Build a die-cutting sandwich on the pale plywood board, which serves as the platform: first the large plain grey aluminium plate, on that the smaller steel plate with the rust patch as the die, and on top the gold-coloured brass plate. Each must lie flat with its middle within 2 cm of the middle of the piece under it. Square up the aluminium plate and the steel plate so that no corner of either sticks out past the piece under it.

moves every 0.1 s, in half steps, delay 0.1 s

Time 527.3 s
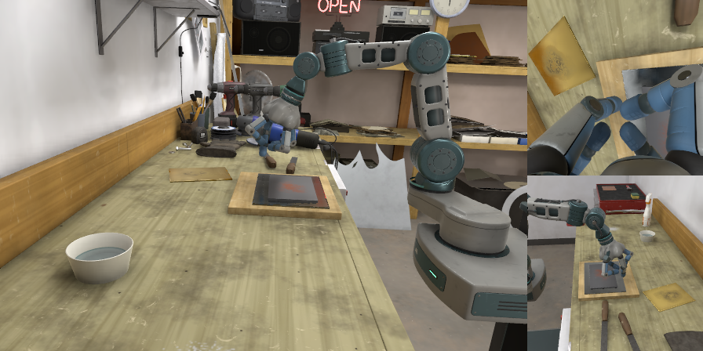C517 R498564520460591511544530415002t500500658i521500624m500521625r479500624e594494500

R420502570503516506500
R418500568503516506500
R420502568503516506500
R420504568503516506500
R422518566503516506500
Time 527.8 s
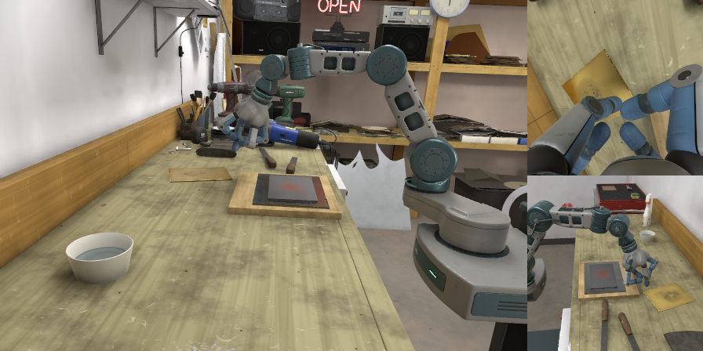C517 R477564538459589518531532410002t500500658i521500624m500521625r479500624e572503505

R425536561503514506500
R429548559503514506500
R431554559503514506500
R444544545503510506500
R472522523502506504500
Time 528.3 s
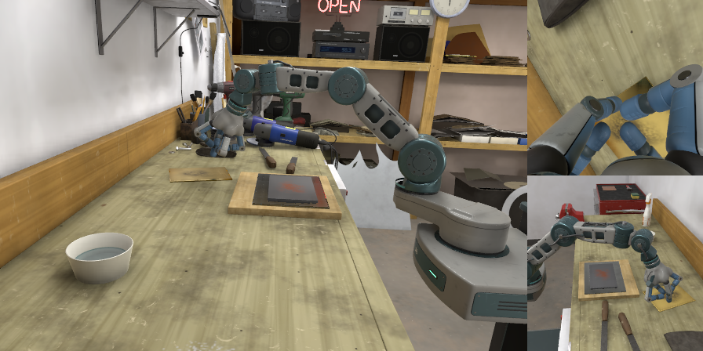C517 R459576553459588523519533408002t500500658i521500624m500521625r479500624e553517510

hold
R500496498
hold
hold
hold
